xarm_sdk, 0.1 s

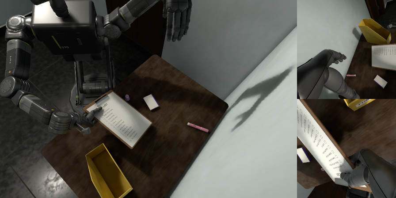R 476 139 122, -78 57 -27, 30 -4 -95, 0, tips 17 39 124, 24 54 125, 2 48 124, -12 44 119, -27 49 109. L 369 436 520, 0 0 -100, -100 0 0, 96, tips 15 12 123, 21 -106 124, 4 -106 125, -13 -107 122, -28 -104 102. Camera 850 285 903, -47 12 -88, 12 99 7
right.set_servo_cartesian([476.0, 138.6, 122.0, -105.9, -7.8, 55.9])
right.set_gripper_position(0)
right.move_thumb(17.4, 38.8, 124.3)
right.move_index(24.0, 54.0, 124.9)
right.move_middle(2.2, 47.6, 124.1)
right.move_ring(-11.6, 44.0, 119.5)
right.move_little(-27.4, 49.1, 109.5)
left.set_servo_cartesian([368.9, 436.1, 519.7, 179.9, -0.1, -90.0])
left.set_gripper_position(850)
left.move_thumb(15.0, 12.0, 123.1)
left.move_index(21.1, -105.6, 124.2)
left.move_middle(4.0, -106.2, 125.3)
left.move_ring(-12.6, -106.9, 121.5)
left.move_little(-28.2, -104.4, 102.2)

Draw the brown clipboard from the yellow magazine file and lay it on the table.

right.set_servo_cartesian([491.1, 130.8, 80.3, -111.3, -9.5, 59.2])
right.set_gripper_position(2)
right.move_thumb(10.2, 67.9, 109.2)
right.move_index(19.3, 35.7, 115.9)
right.move_middle(4.8, 39.5, 119.4)
right.move_ring(-11.6, 44.3, 119.8)
right.move_little(-28.0, 49.8, 109.3)
left.set_servo_cartesian([368.8, 435.8, 519.8, 179.9, -0.1, -90.0])
